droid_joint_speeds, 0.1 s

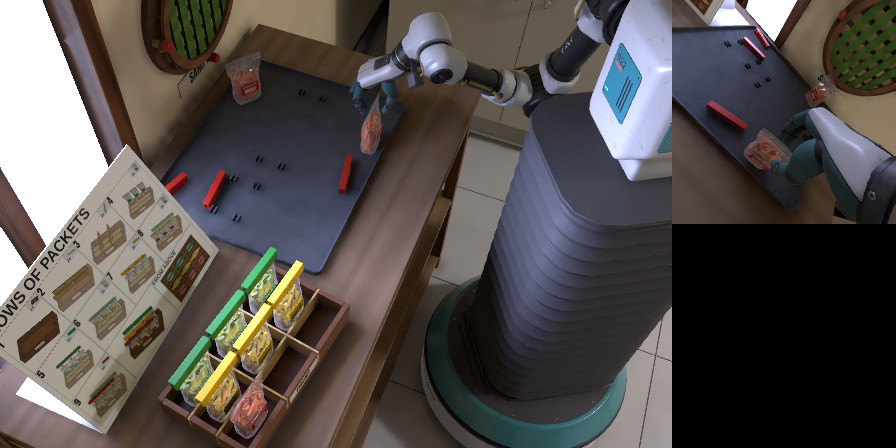R joints 2 15 126 2 -94 23, 411 -305 922, -3 1 -100, 95 -30 -3, 30, tips 15 24 124, 24 69 125, 6 69 125, -10 40 66, -22 39 59. Torso joints 380. Base. Camera 674 774 2044, -10 -57 -82, -99 16 0

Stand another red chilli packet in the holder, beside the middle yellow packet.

[0.00, 0.00, 0.00, 0.00, 0.00, 0.00, 0.75, -0.001, 0.071, 0.010, -0.008, -0.044, -0.002, -0.016, -0.041, 0.018, 0.000, 0.000, 0.000, 0.000, 0.000, 0.000, 0.000, 0.000, 0.000, 0.00]
